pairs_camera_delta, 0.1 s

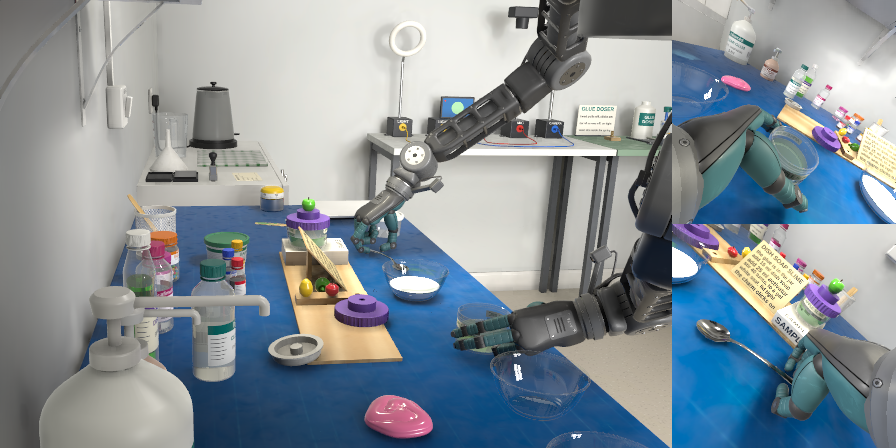R 82 65 1484, -4 97 25, -91 7 -40, 12, tips 17 27 106, 17 66 108, 6 43 74, -10 40 66. L 224 159 1039, -61 25 75, 75 -12 65, 96, tips 15 11 123, 23 -105 124, 7 -105 125, -10 -40 66. Base. Camera 433, 3 -97 -25

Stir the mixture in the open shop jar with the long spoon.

R: position x=+0 y=+3 z=+1 grip=+1 thumb thumb_x=+0 thumb_y=+0 thumb_z=+0 index index_x=+0 index_y=+0 index_z=+0 middle middle_x=+0 middle_y=+0 middle_z=-1 ring ring_x=+0 ring_y=+0 ring_z=+0 | L: position x=+0 y=+0 z=+0 thumb thumb_x=+1 thumb_y=+0 thumb_z=+1 index index_x=+0 index_y=-1 index_z=+0 middle middle_x=+0 middle_y=+0 middle_z=+0 ring ring_x=+0 ring_y=+0 ring_z=+0 | base forward=+0 left=+0 turn_left=+0.0
